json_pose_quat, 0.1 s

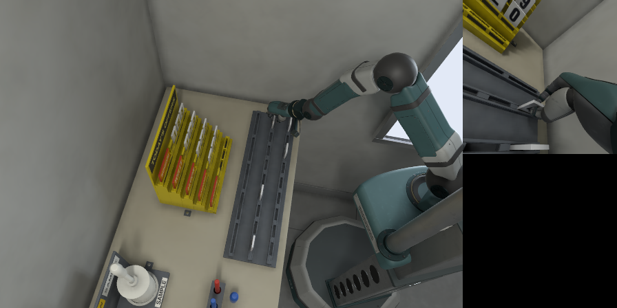R 530 320 39, 18 -4 -98, 72 69 10, 0, tips 15 36 124, 16 58 125, 6 44 74. Base. Camera -200 691 1245, 45 -13 -88, -22 -98 3
{"arm": {"position": [0.530, 0.320, 0.039], "rotation": [0.090, 0.396, 0.914, 0.017], "gripper": 0.000, "thumb": [0.015, 0.036, 0.124], "index": [0.016, 0.058, 0.125], "middle": [0.006, 0.044, 0.074]}, "base": [0.000, 0.000, 0.000]}

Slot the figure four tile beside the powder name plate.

{"arm": {"position": [0.530, 0.320, 0.038], "thumb": [0.015, 0.040, 0.124], "index": [0.016, 0.054, 0.125], "middle": [0.006, 0.044, 0.075]}}
